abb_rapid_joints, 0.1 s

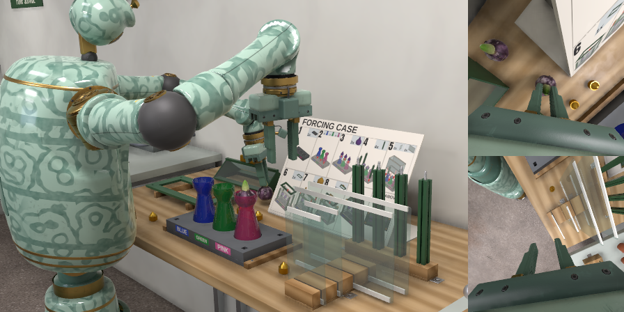R joints 125 78 -94 111 -130 138 -114, 403 -408 314, 0 0 -100, 99 10 0, 34. L joints 93 38 -99 87 105 -78 35, 572 196 77, 14 -11 -98, -61 -79 0, 16. Torso joints 290. Base. Camera 5 -1465 600, 27 93 -24, 96 -29 -5
T_ROB_R: MoveAbsJ [124.9,77.8,-93.7,111.0,-129.7,138.1,-113.6], vmax, fine, tool0;
T_ROB_R: g_MoveTo 34.4;
T_ROB_L: MoveAbsJ [92.5,38.1,-99.4,86.6,105.2,-78.3,35.0], vmax, fine, tool0;
T_ROB_L: g_MoveTo 15.8;
Set_torso [290.3];
Set_base [0.0,0.0,0.0];

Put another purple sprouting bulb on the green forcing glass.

T_ROB_L: MoveAbsJ [93.3,38.4,-99.2,87.2,106.0,-79.2,35.4], vmax, fine, tool0;
T_ROB_L: g_MoveTo 13.6;
Set_base [0.1,-0.1,0.0];
